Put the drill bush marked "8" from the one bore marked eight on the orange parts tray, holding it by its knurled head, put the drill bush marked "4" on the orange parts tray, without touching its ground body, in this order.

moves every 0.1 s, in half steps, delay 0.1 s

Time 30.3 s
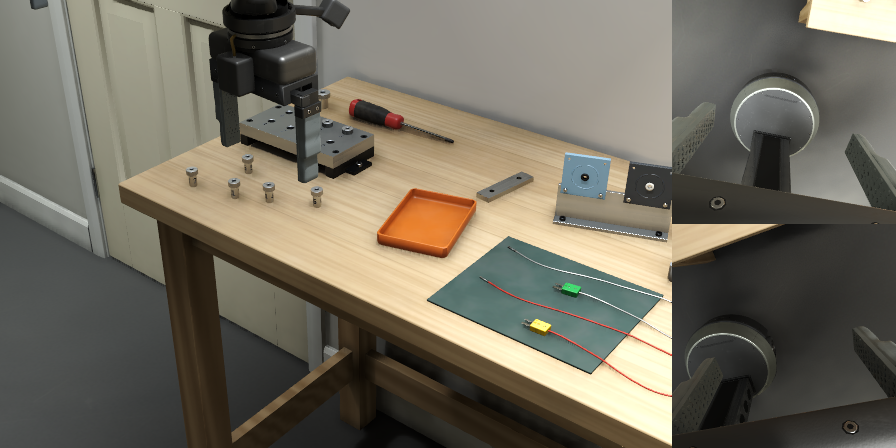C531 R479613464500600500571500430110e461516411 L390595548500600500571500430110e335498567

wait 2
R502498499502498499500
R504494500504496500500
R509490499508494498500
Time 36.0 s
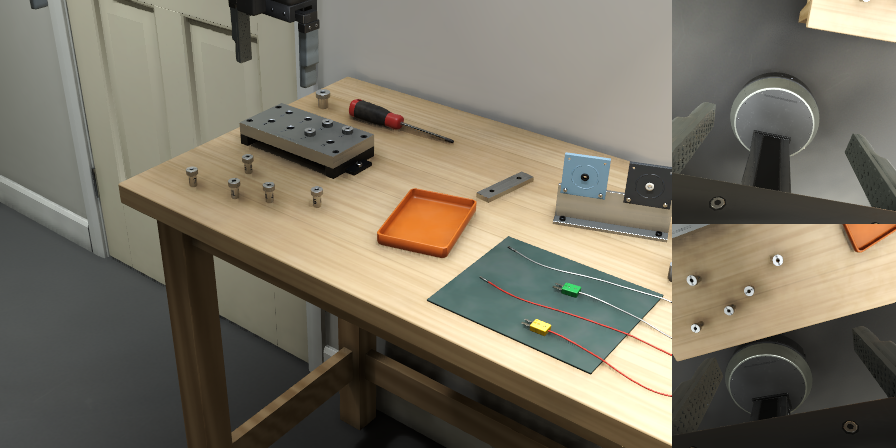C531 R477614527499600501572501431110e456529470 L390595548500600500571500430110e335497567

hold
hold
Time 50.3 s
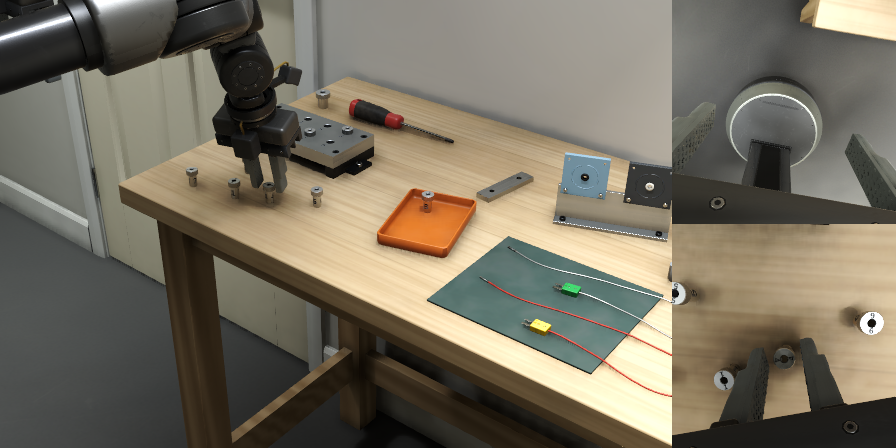C531 R471664544510597524592500460028e460572471 L390620548500600500571500430110e335523567

hold
hold
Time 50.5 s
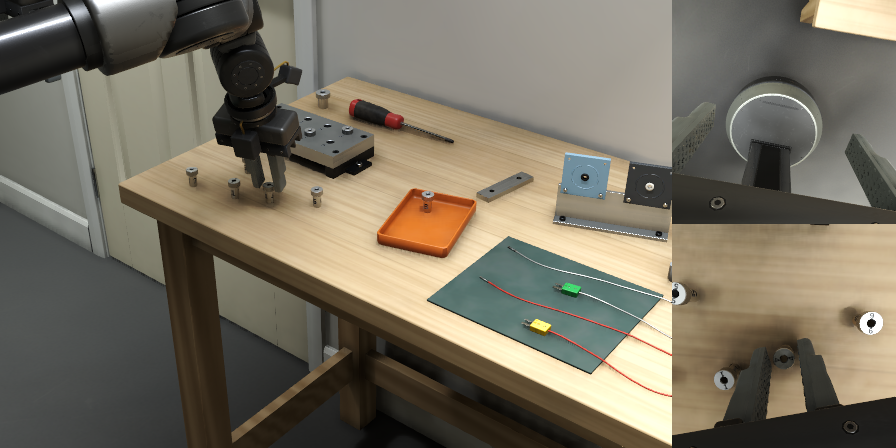C531 R471664544510597524592500460017e460572471 L390620548500600500571500430110e335523567

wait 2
R500492500
R500484500
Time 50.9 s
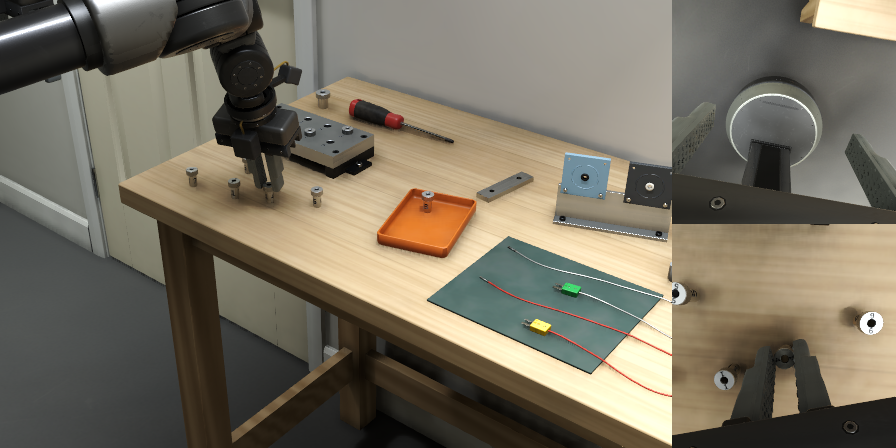C531 R471664544510597524592500460017e460572471 L390620548500600500571500430110e335523567

R503468498
R509456495500502500500
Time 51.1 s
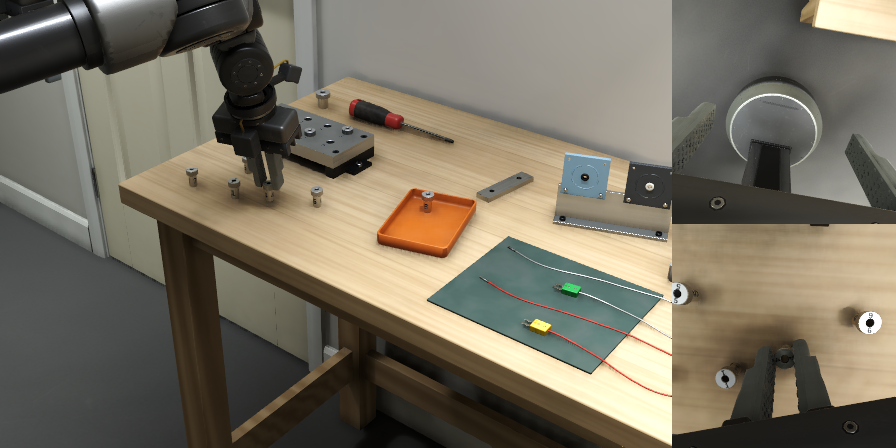C531 R471663544510597524592500460017e460571471 L390620548500600500571500430110e335523567

R529448486
R548452475500502500500
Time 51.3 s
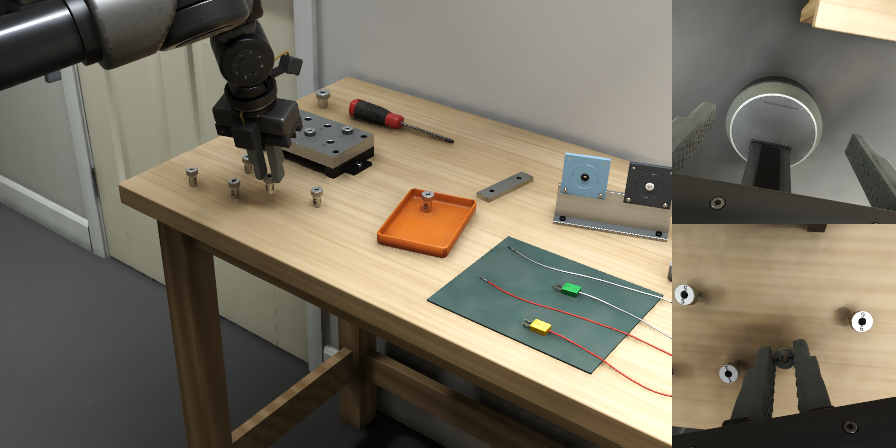C531 R472659543510597524592500460017e461569470 L390620548500600500571500430110e335523567

R573468462500502500500
R591484454500504500500e515492466
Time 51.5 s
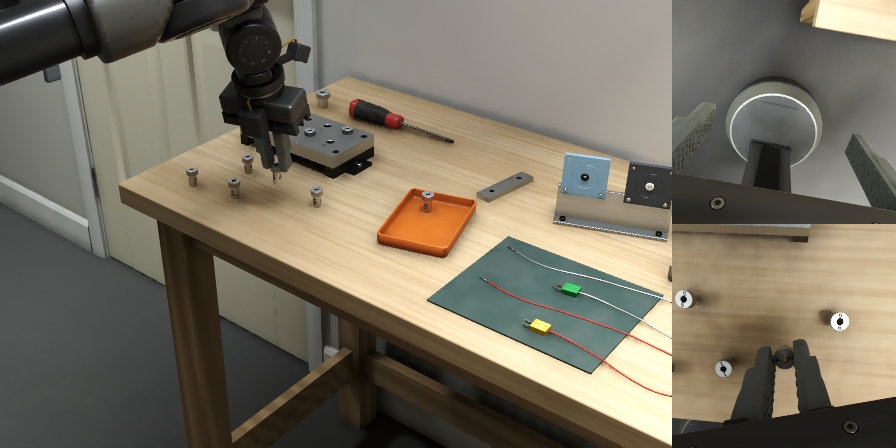C531 R476654541510597524591500459017e461566467 L390620548500600500571500430110e335523567

R601496450e514498469
R601498450
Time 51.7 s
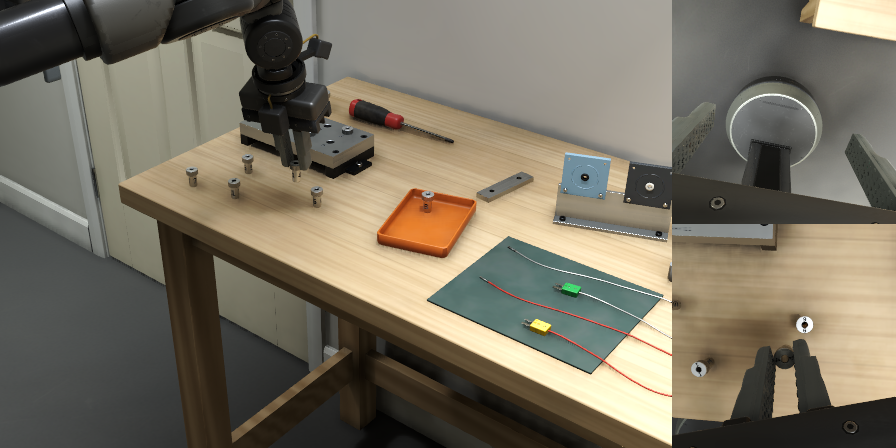C531 R484652537510597523591501458017e463565464 L390620548500600500571500430110e335523567

R598500450499502498500
R598500450499504498500
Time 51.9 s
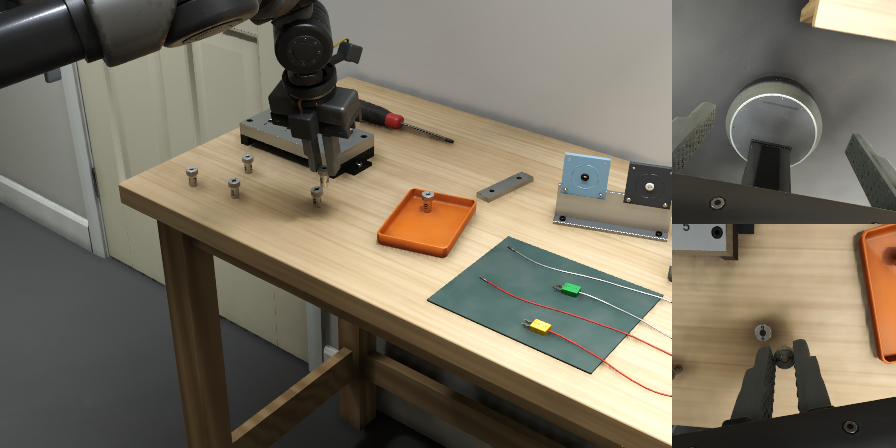C531 R494652532510597524591501458017e464566461 L390620548500600500571500430110e335523567

R596502451
R588504453502504499500
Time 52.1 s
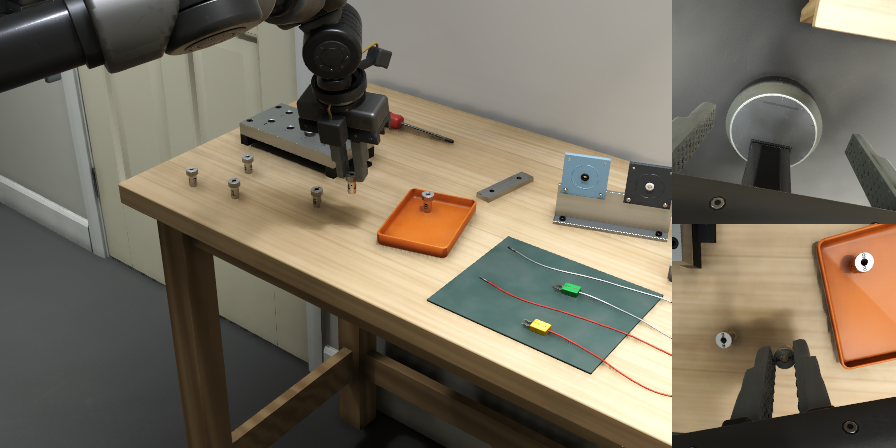C531 R506652526511597523590500457017e465568460 L390620548500600500571500430110e335523567

R576510460e502536508
R561516469e499542514
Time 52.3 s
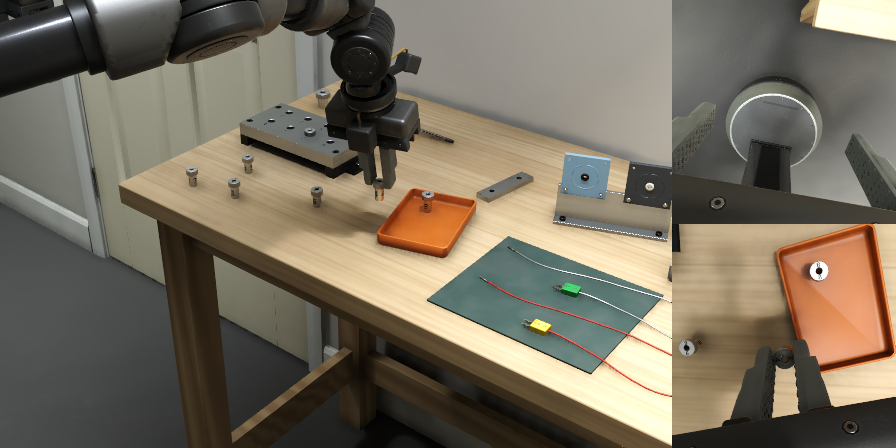C531 R512652523511597523590501456017e465569459 L390620548500600500571500430110e335523567

R537522481499502498500
R518522492499504498500
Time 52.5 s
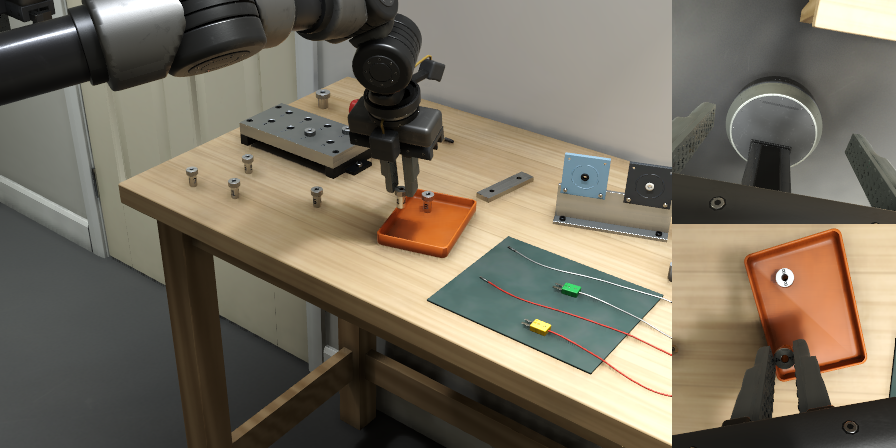C531 R519654519511597524590501456017e466574461 L390620548500600500571500430110e335523567

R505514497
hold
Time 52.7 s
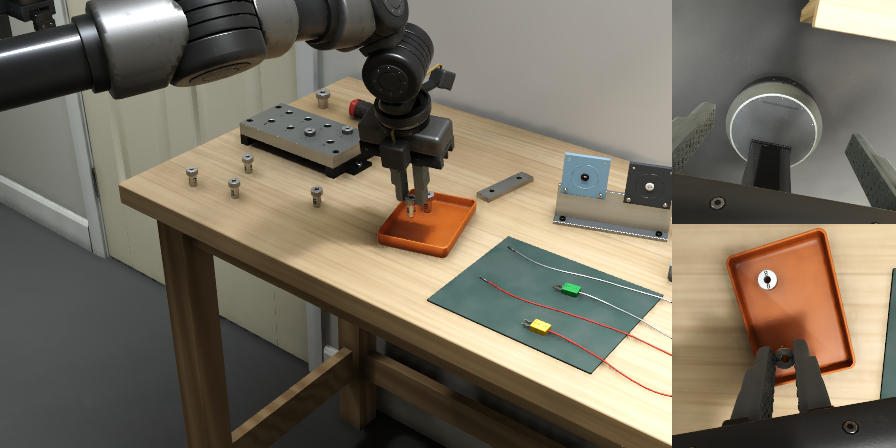C531 R521656518512597523589500455017e466576462 L390620548500600500571500430110e335523567

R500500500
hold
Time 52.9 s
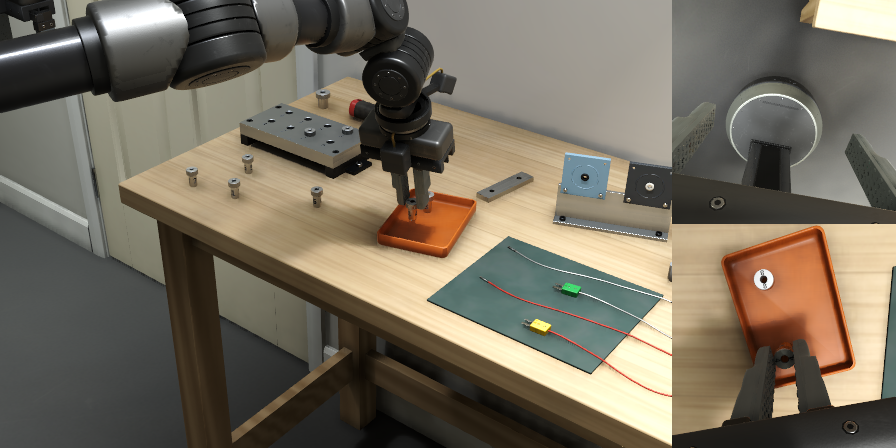C531 R521657518512597523589500454017e466576462 L390620548500600500571500430110e335523567

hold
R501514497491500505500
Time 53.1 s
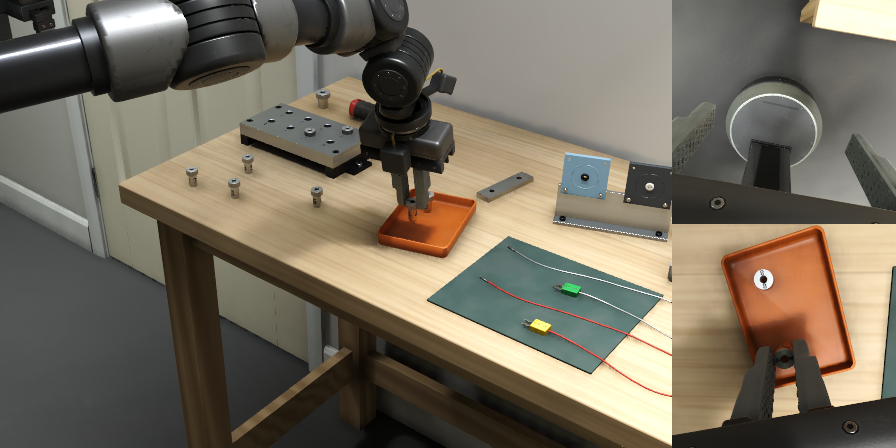C531 R521657518512597523589500454017e466577462 L390620548500600500571500430110e335523567

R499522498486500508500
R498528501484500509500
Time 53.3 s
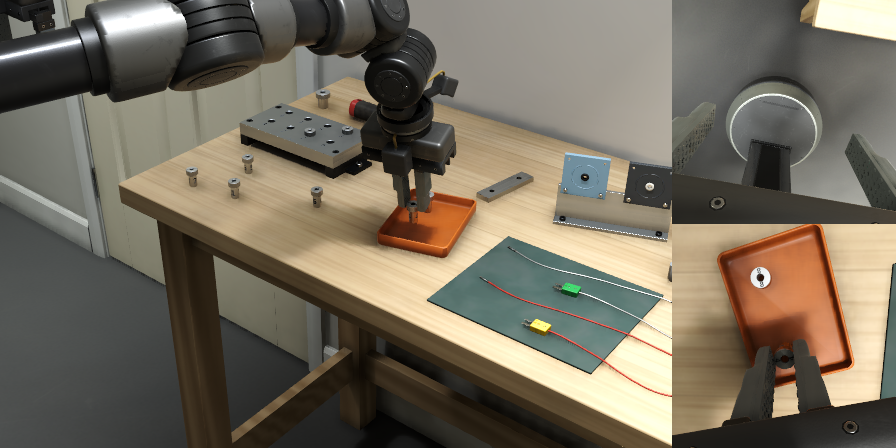C531 R521659518510597520589500454017e465577464 L390619548500600500571500430110e335523567

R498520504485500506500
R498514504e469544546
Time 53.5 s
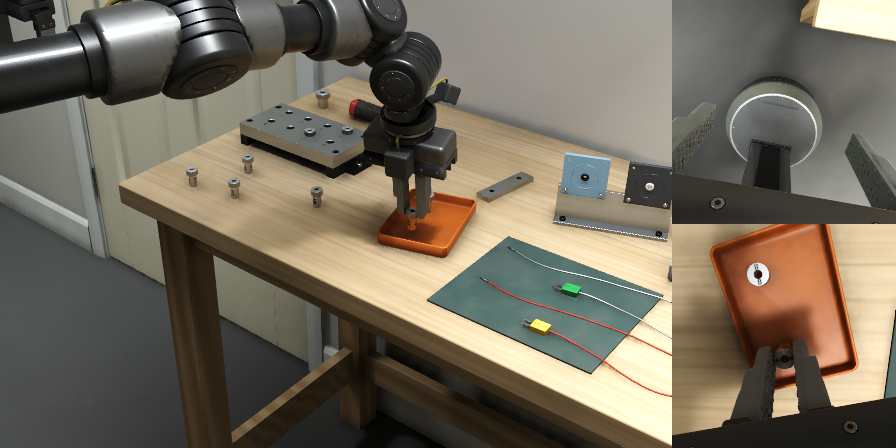C531 R521661518507599515589501454017e461583473 L390620548500600500571500430110e335523567

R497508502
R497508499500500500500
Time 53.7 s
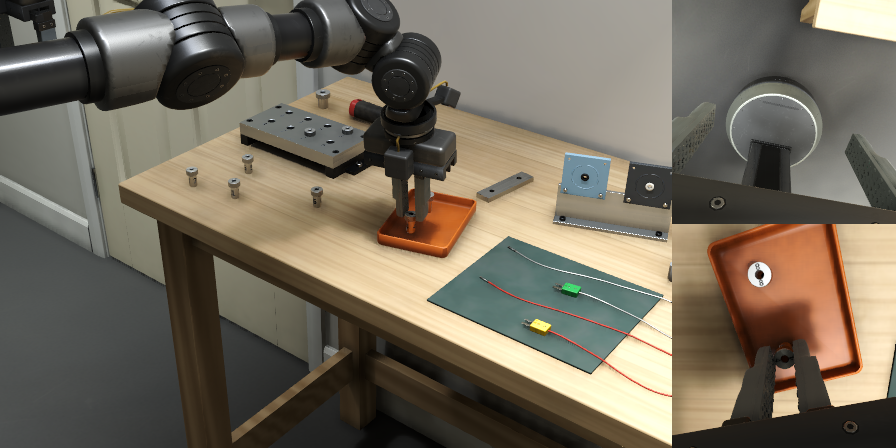C531 R521662518506599512589500454017e457587478 L390620548500600500571500430110e335523567

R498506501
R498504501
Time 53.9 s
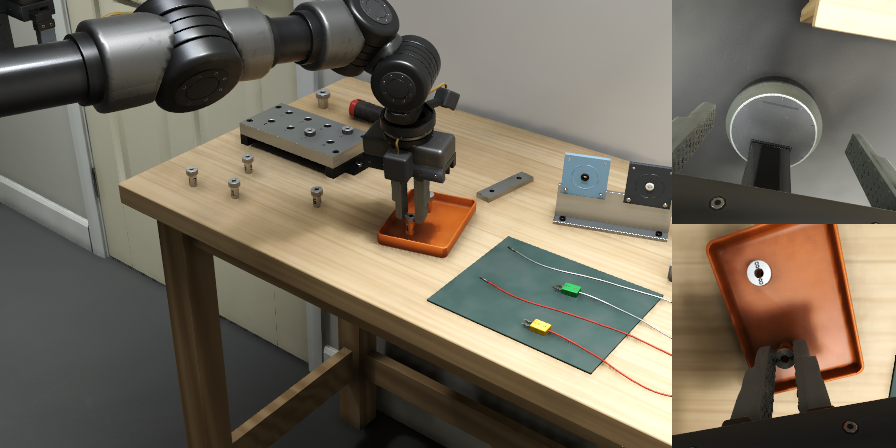C531 R521663518506599512589500454017e457588479 L390620548500600500571500430110e335523567

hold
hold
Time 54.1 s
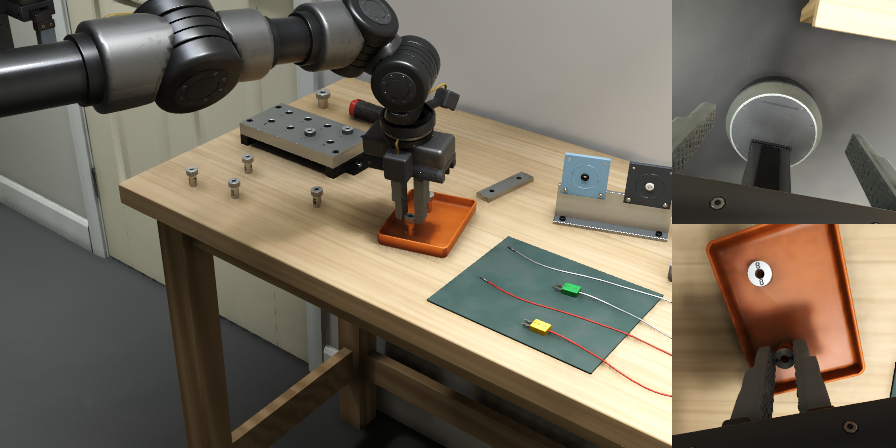C531 R521663518506599512589500454017e457589479 L390620548500600500571500430110e335523567

hold
R500502500501500502514
hold
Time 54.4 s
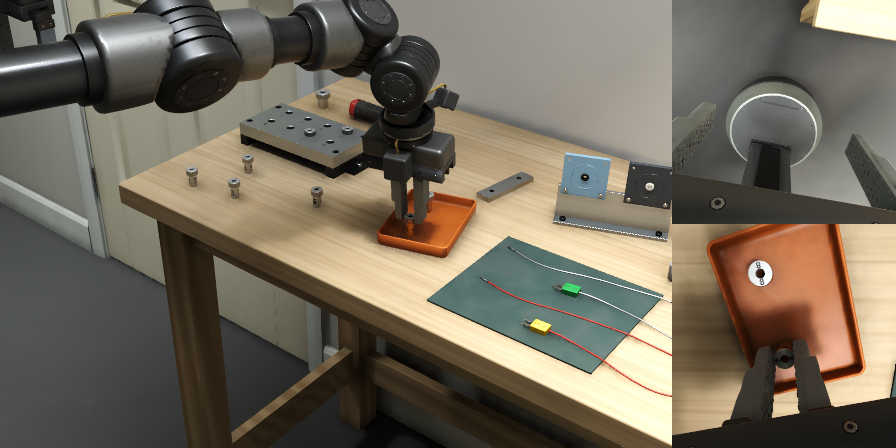C531 R521663518506599512589500454017e457589479 L390620548500600500571500430110e335523567

hold
hold
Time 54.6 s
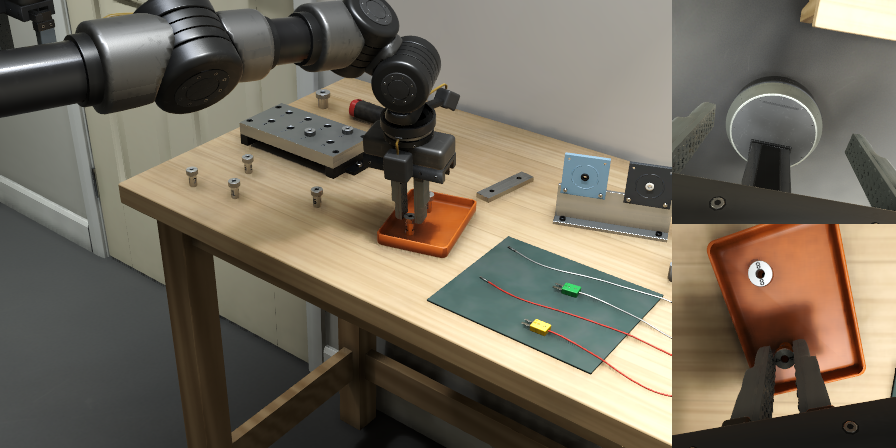C531 R521663519506599513589501454022e457589479 L390620548500600500571500430110e335523567

R500498500
R500486500e504484495
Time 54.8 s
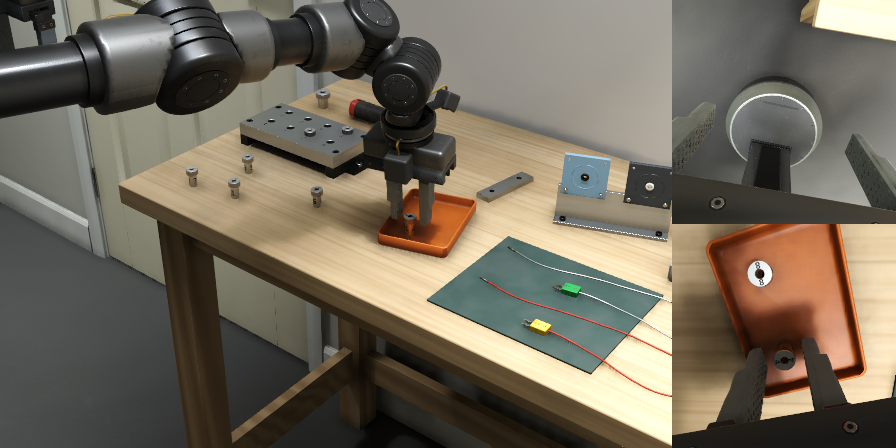C531 R521663519505599513589501454031e457589479 L390620548500600500571500430110e335523567

R500472500e503478498
R498452497497500499500e502460496
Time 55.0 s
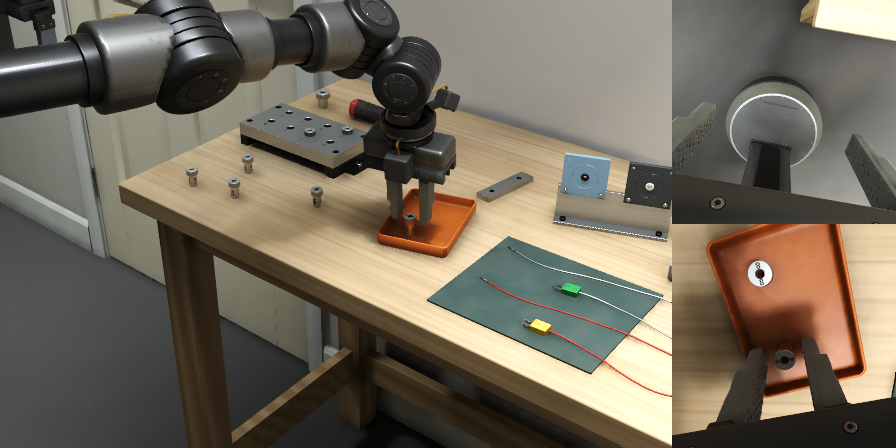C531 R521663519505599513589501454031e457588479 L390620548500600500571500430110e335523567

R496436493497500499539e504444491
R485422486e514418469
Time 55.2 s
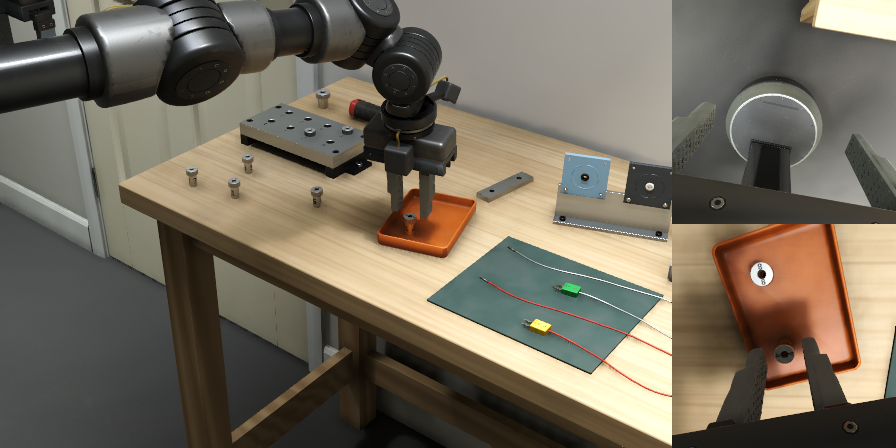C531 R521659518506599512589501454031e457585478 L390620548500600500571500430110e335523567

R471418478
R460424475
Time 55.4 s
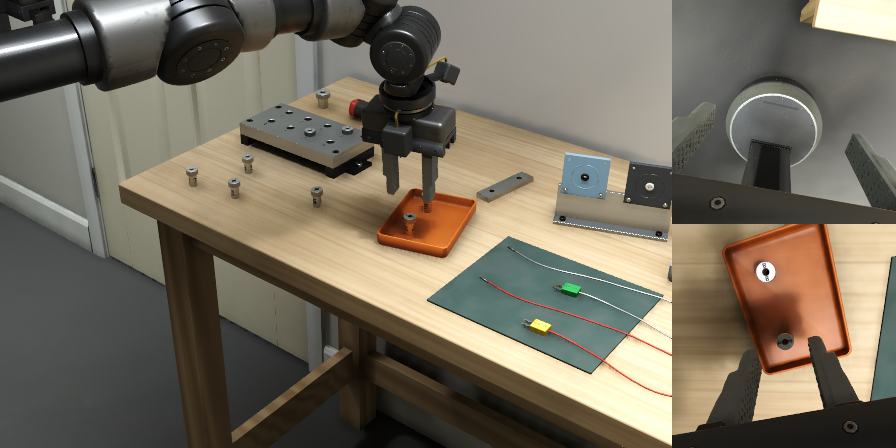C531 R520652517506599512589500454048e458578476 L390620548500600500571500430110e335523567

R462434474
R470452480
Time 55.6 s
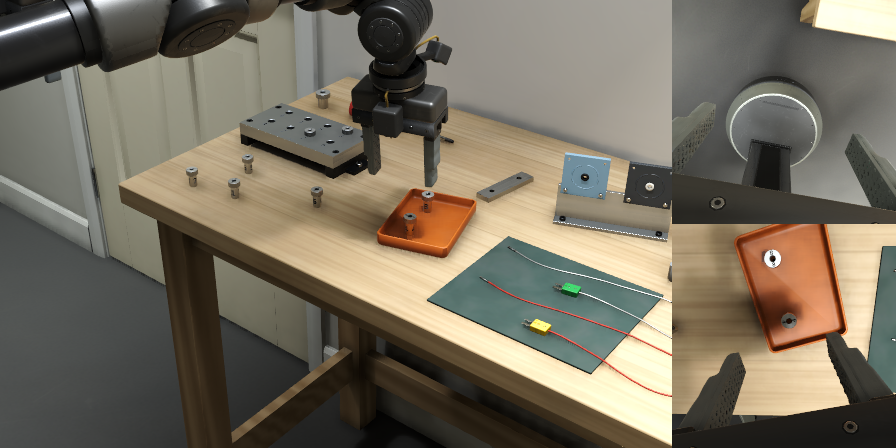C531 R516644515506599512589500454070e461569469 L390620548500600500571500430110e335523567

R480468489
R488486495
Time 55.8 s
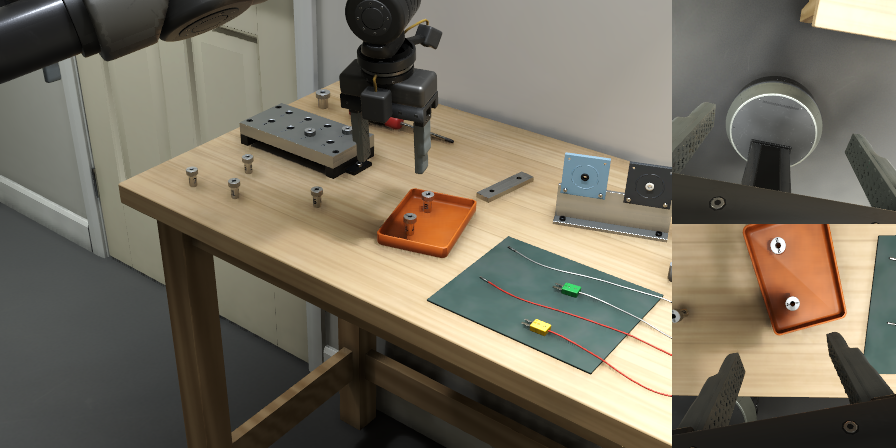C531 R513639513506599512589500454070e463563463 L390619548500600500571500430110e335523567

hold
R499500498
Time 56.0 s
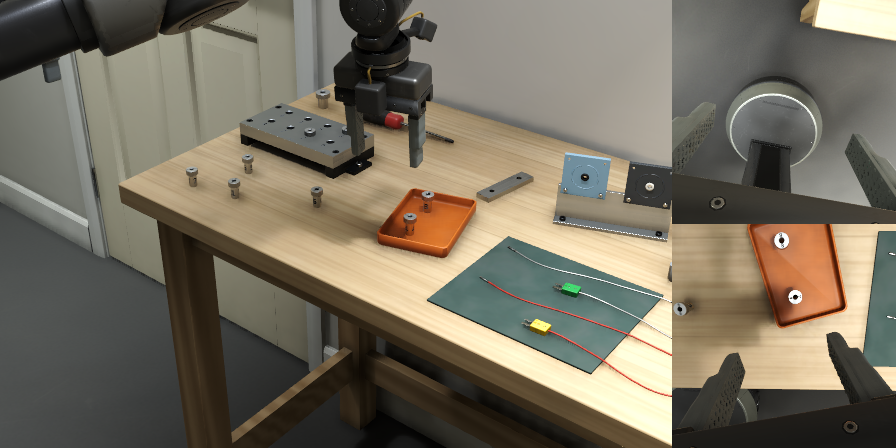C531 R512637512506599512589500454070e463562461 L390620548500600500571500430110e335523567

hold
hold
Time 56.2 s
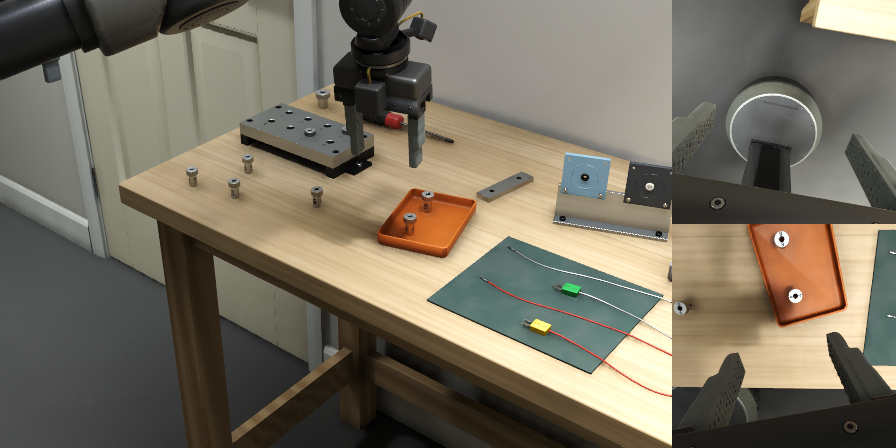C531 R512637512506599512589500454070e463562461 L390620548500600500571500430110e335523567

hold
hold
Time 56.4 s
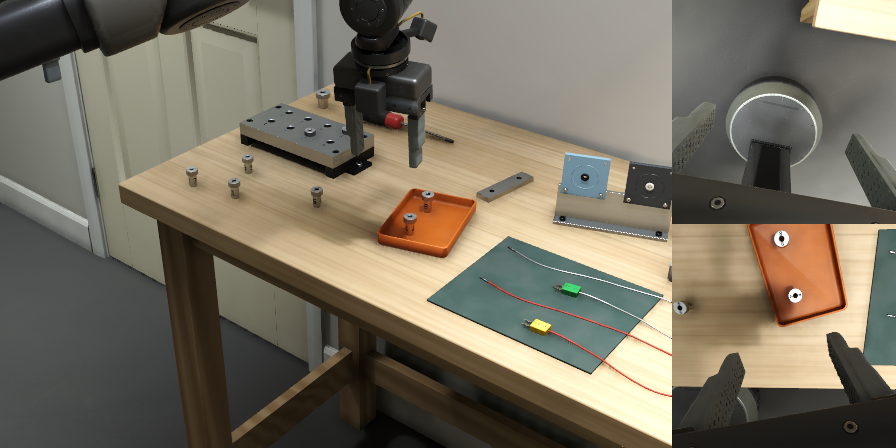C531 R512637512506599512589500454070e463562461 L390620548500600500571500430110e335523567

hold
hold
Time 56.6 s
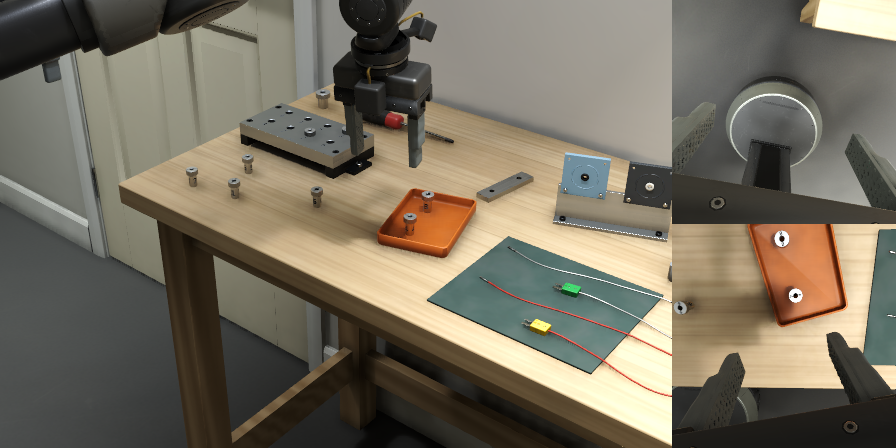C531 R512637512506599512589500454070e463562461 L390620548500600500571500430110e335523567

hold
hold
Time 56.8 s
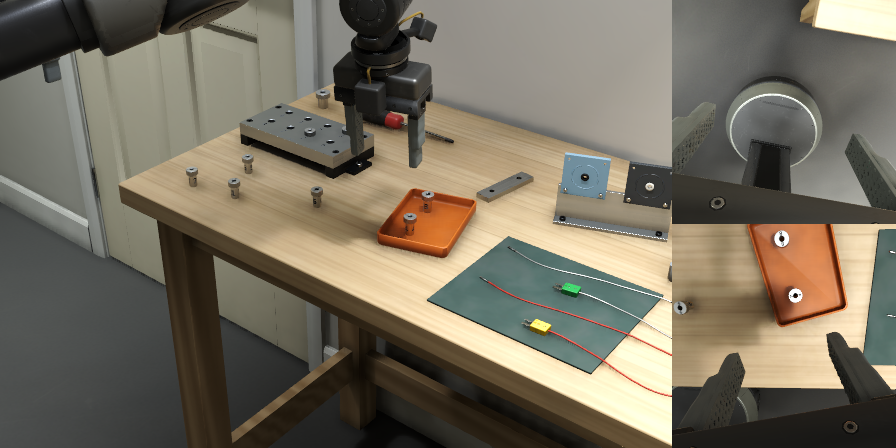C531 R512637512506599512589500454070e463562461 L390620548500600500571500430110e335523567

hold
hold
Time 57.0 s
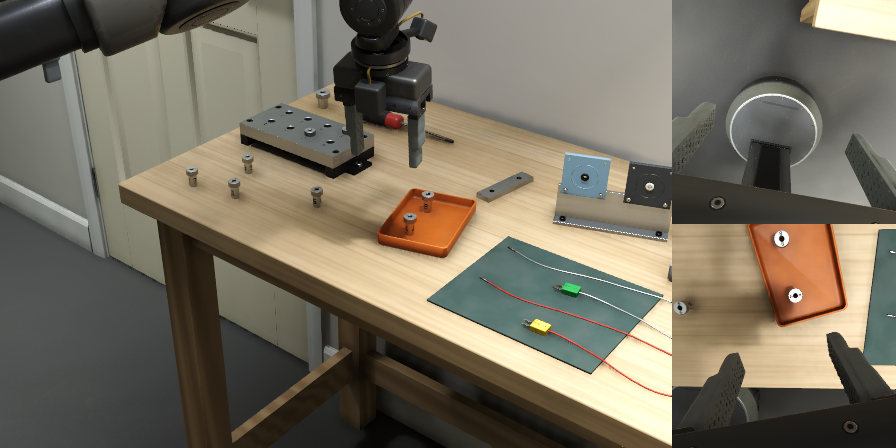C531 R512637512506599512589500454070e463562461 L390620548500600500571500430110e335523567

done
